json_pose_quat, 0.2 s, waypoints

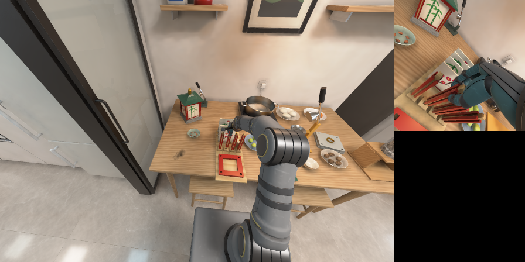R 600 16 189, 0 0 -100, 100 0 0, 13, tips 12 24 104, 21 49 106, 5 50 105. Base. Head 6 46. Camera 20 167 788, 69 7 -72, 10 -100 0
{"arm": {"position": [0.600, 0.016, 0.189], "rotation": [0.000, -0.707, -0.707, -0.001], "gripper": 0.013, "thumb": [0.012, 0.024, 0.104], "index": [0.021, 0.049, 0.106], "middle": [0.005, 0.050, 0.105]}, "base": [0.000, 0.000, 0.000], "head": [0.099, 0.800]}

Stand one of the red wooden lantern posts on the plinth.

{"arm": {"position": [0.585, 0.013, 0.207], "rotation": [0.000, -0.713, -0.701, 0.000], "gripper": 0.000, "thumb": [0.014, 0.038, 0.100], "index": [0.019, 0.041, 0.103], "middle": [0.005, 0.043, 0.102]}}
